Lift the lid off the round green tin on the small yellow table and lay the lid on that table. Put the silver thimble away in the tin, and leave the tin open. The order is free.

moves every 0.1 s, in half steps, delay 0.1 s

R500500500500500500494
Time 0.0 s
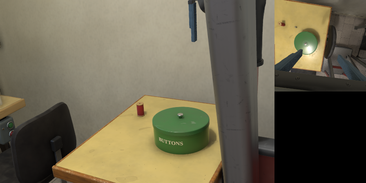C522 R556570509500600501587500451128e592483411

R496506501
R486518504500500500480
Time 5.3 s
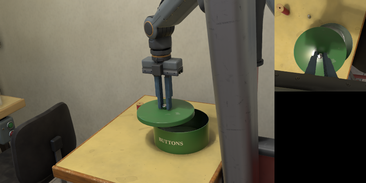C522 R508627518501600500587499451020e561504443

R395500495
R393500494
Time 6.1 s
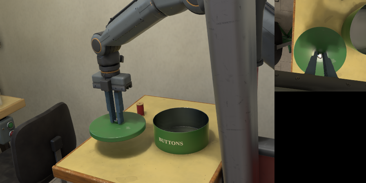C522 R469640516501600500587499451020e538526449

R498576501
R501554498
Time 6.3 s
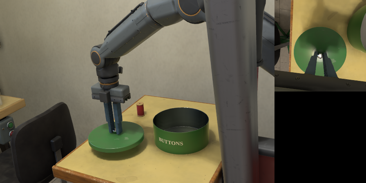C522 R469649516501600500587499451020e536530451

R502534499
R502522501500500500530
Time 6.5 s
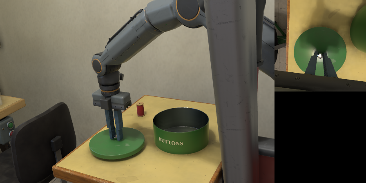C522 R469654516500600500587500451020e535532452

R500510500
R500504500
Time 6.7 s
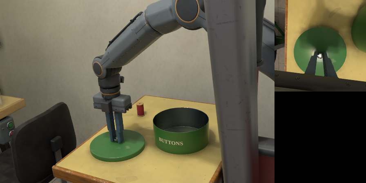C522 R469654516501600500587500451020e535532452

hold
hold
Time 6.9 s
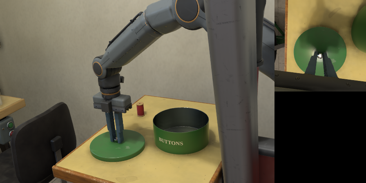C522 R469655516501600500587500451032e535532452

hold
hold
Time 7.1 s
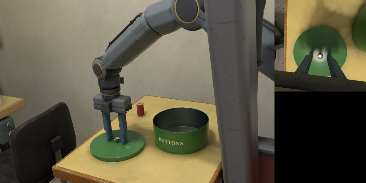C522 R469655516501600500587500451050e535532452

hold
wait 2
R501484502
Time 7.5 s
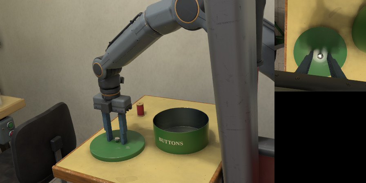C522 R469655516501600500587500451050e535532452

R508468509
R524458524
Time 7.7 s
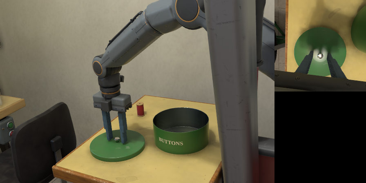C522 R470651517500600500587500451050e536531452

R544460542
R560472559
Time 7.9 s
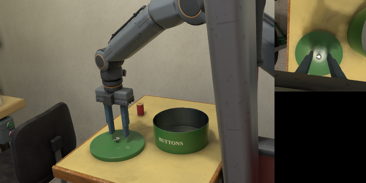C522 R474647521500600500587500451050e539529453

R568488568
R572498573
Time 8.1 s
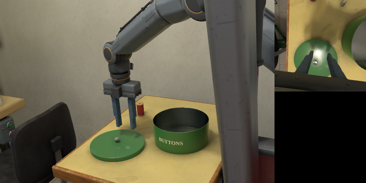C522 R482645529500600500587500451050e543528456

R572498573
R572500573
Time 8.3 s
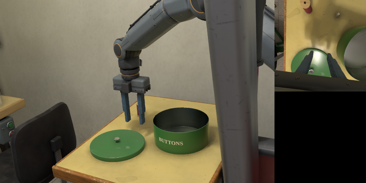C522 R490645537500600500587500451050e547530460

R573498571502500501500
R572500573
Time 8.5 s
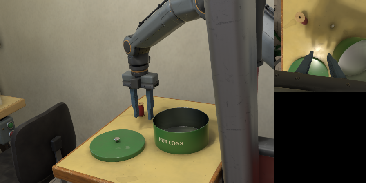C522 R498645545500600500587500451050e551531464

R571502571
R566512565
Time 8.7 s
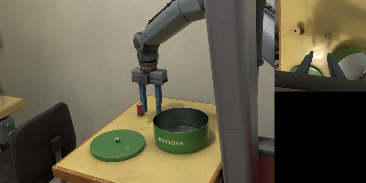C522 R506645553500600500587500451050e555533468

R557518556
R537528538
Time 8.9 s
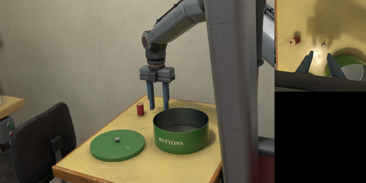C522 R513647559500600500587500451050e558537472

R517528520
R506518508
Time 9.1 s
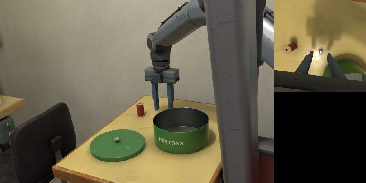C522 R515651561500600500587500451050e558539474

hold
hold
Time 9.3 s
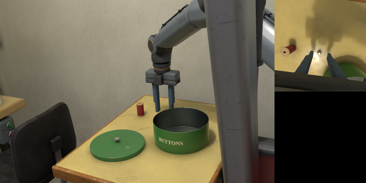C522 R516651562500600501587500451050e559540474

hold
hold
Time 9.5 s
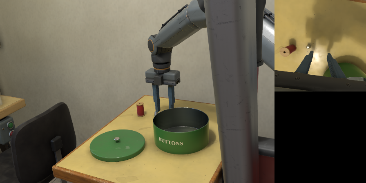C522 R515651562500600501587500451050e558540474

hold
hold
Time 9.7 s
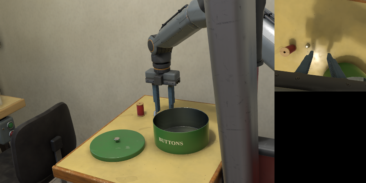C522 R515651562500600501587500451050e558540474

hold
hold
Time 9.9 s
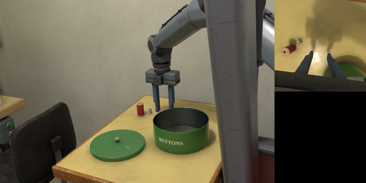C522 R515651562500600501587500451050e558540474

R498496501500506500500
R494492507501514502500
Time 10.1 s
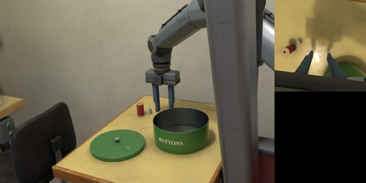C522 R515651562500600501586500449050e558540474

R490492514503522503500
R484492520503528503500
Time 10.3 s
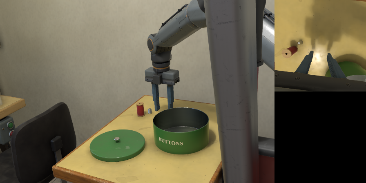C522 R514650563499600502582502442050e558540474

R478494527503532503500
R474496532505534506500
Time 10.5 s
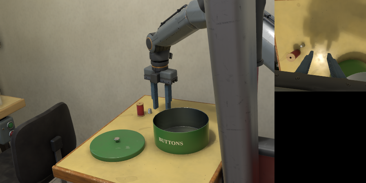C522 R512649566498600503574503433050e557543475

R470498537505534506500
R467498541505532504500
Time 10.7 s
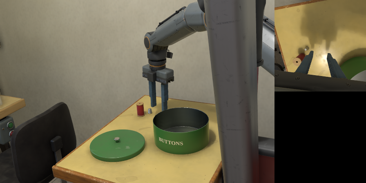C522 R508649570497600505564506424050e556547477

R470502539505532504500
R473502536505530506500
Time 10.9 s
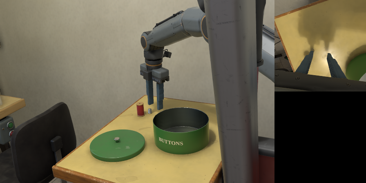C522 R505649575496600507554508416050e555553478

R477504531503524503500
R481506524501516502500
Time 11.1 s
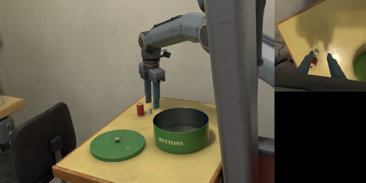C522 R502649578496600509546510412050e553560480

R487508515
R493506510
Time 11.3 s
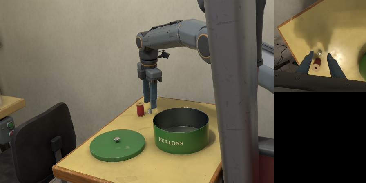C522 R501650580495599509543510410050e553566481

R496504505502500501500
hold
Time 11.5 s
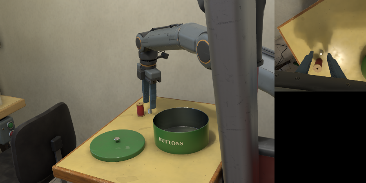C522 R501651581495599509543511410050e552567481

hold
hold
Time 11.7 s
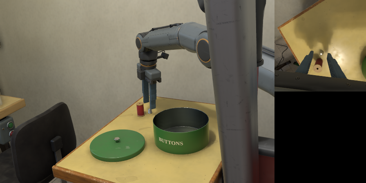C522 R501651581495599510543511410050e552567481

R501514498
R499530498
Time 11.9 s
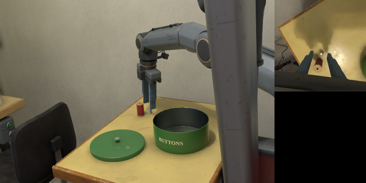C522 R501652581495599510543511410050e552567481

R499532498
R499526498500500500460
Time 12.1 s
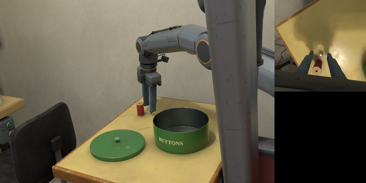C522 R500656580495599510543511410050e552568481

R501516498500500500460
R500508500500500500460
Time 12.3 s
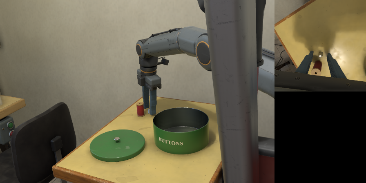C522 R500658580495599510543511410050e552569481

R500500500
R501500498500500500460
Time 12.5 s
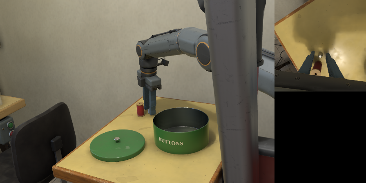C522 R500658580495599510543511410020e552569481

R500498500500500500480
hold
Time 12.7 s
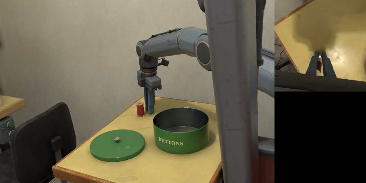C522 R500658580495599510543511410016e552569481

hold
hold
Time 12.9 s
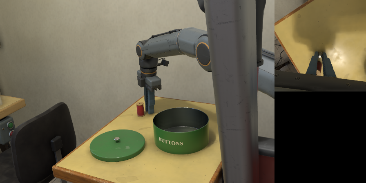C522 R500658580495599510543511410016e552569481

R500482500
R501464498
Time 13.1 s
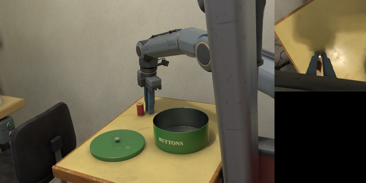C522 R500657580495599510543511410016e552568481

R502440492499500498500
R506426487495500496500
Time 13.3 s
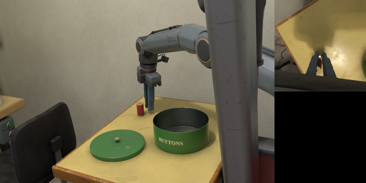C522 R501651579496599509543510410016e552565480

R513416468
R523424448496500499500
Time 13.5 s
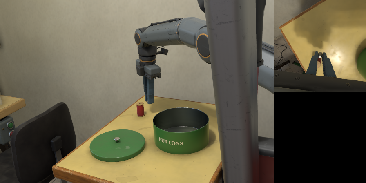C522 R502642577497600508543508410016e553557479

R531436430496500499500
R539464416493500496500
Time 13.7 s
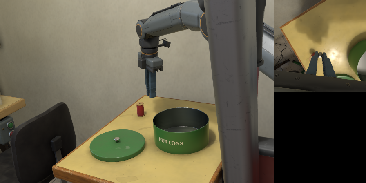C522 R505635569497600507543508410016e556541473

R542480406
R542494404495500496500
